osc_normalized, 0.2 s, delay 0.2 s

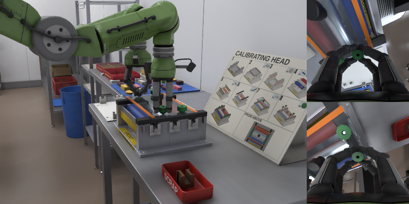R 455 -124 118, 0 0 -100, -44 -90 0, 0, tips 19 -8 145, 18 8 144, -18 8 145, -18 -7 145. L 458 96 118, 0 0 -100, -90 44 0, 0, tips 19 7 145, 18 -8 145, -18 -8 145, -18 8 145. Base. Camera 98 -925 381, 36 89 -27, 93 -38 0

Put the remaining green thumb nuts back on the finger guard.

[-0.003, -0.005, -0.003, -0.001, -0.001, -0.678, 0.99, 0.006, -0.023, 0.011, 0.000, 0.019, 0.013, 0.000, 0.025, 0.017, 0.000, -0.030, 0.017, -0.001, 0.008, 0.000, -0.002, -0.002, -0.689, 1.00, -0.004, -0.003, 0.005, 0.000, 0.011, -0.001, 0.000, 0.005, -0.004, 0.000, -0.010, -0.005, 0.000, 0.000, 0.000]
